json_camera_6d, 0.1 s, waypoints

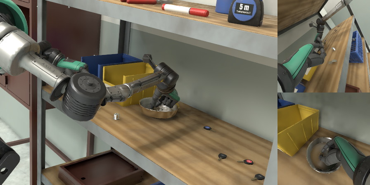R 62 47 1322, -44 68 58, 67 -18 72, 5, tips 15 32 124, 16 59 125, 7 44 67, -10 41 59, -22 40 54. L -197 -7 1304, 36 91 19, -89 29 35, 0, tips 33 -78 95, 29 -110 121, 5 -40 64, -10 -37 59, -22 -37 55. Camera 493, 9 -94 -32
{"right": {"position": [0.062, 0.047, 1.322], "rotation": [-0.591, -0.711, 0.381, 0.674, -0.177, 0.717], "gripper": 0.005, "thumb": [0.015, 0.032, 0.124], "index": [0.016, 0.059, 0.125], "middle": [0.007, 0.044, 0.067], "ring": [-0.010, 0.041, 0.059], "little": [-0.022, 0.040, 0.054]}, "left": {"position": [-0.197, -0.007, 1.304], "rotation": [-0.267, 0.293, -0.918, -0.892, 0.285, 0.350], "gripper": 0.000, "thumb": [0.033, -0.078, 0.095], "index": [0.029, -0.110, 0.121], "middle": [0.005, -0.040, 0.064], "ring": [-0.010, -0.037, 0.059], "little": [-0.022, -0.037, 0.055]}}

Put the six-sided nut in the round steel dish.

{"right": {"position": [0.055, 0.023, 1.305], "rotation": [-0.593, -0.711, 0.378, 0.672, -0.179, 0.718], "gripper": 0.014, "thumb": [0.015, 0.025, 0.124], "index": [0.015, 0.067, 0.125], "middle": [0.007, 0.044, 0.069], "ring": [-0.010, 0.042, 0.060], "little": [-0.021, 0.040, 0.055]}, "left": {"position": [-0.198, -0.007, 1.304], "rotation": [-0.278, 0.284, -0.918, -0.889, 0.285, 0.358], "gripper": 0.000, "thumb": [0.033, -0.078, 0.095], "index": [0.029, -0.110, 0.121], "middle": [0.005, -0.041, 0.064], "ring": [-0.010, -0.037, 0.059], "little": [-0.022, -0.037, 0.055]}}
